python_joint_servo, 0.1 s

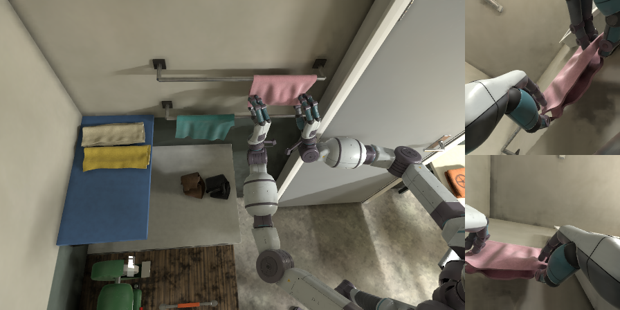R joints 80 37 -71 91 -89 -76 117, 856 -165 1376, 86 -17 48, -47 8 88, 21, tips 22 36 153, 29 78 155, 6 76 155. L joints 77 12 -52 62 -119 -57 154, 965 -7 1376, 86 -22 46, 45 -12 -89, 22, tips 22 -34 153, 30 -77 155, 6 -76 154. Torso joints 525. Base. Camera 514 572 2227, 32 -37 -87, -64 -76 8
right.servo_j([1.389, 0.648, -1.241, 1.580, -1.553, -1.334, 2.036])
right.gripper.move(0.021)
right.move_thumb(0.022, 0.036, 0.153)
right.move_index(0.029, 0.078, 0.155)
right.move_middle(0.006, 0.076, 0.155)
left.servo_j([1.338, 0.214, -0.912, 1.076, -2.085, -0.994, 2.696])
left.gripper.move(0.022)
left.move_thumb(0.022, -0.034, 0.153)
left.move_index(0.030, -0.077, 0.155)
left.move_middle(0.006, -0.076, 0.154)
torso.move(0.525)
base.move(0.000, 0.000, 0.000)

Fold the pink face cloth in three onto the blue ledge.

right.gripper.move(0.011)
right.move_thumb(0.021, 0.041, 0.153)
right.move_index(0.030, 0.073, 0.154)
right.move_middle(0.006, 0.070, 0.155)
left.gripper.move(0.013)
left.move_thumb(0.022, -0.039, 0.153)
left.move_index(0.030, -0.072, 0.155)
left.move_middle(0.006, -0.071, 0.154)
